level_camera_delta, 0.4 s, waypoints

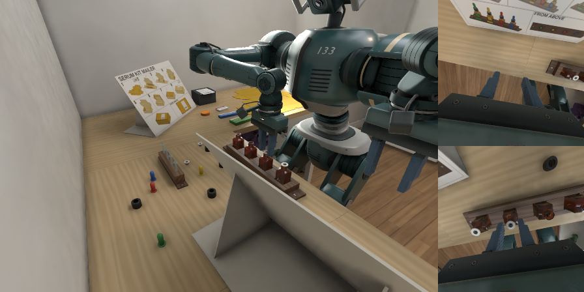R 133 358 601, 0 100 0, -49 0 87, 29. L 294 260 326, -1 100 -1, -49 0 87, 47. Base. Camera 454, -2 49 87, 100 4 0

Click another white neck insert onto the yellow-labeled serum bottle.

R500494500 L500500500
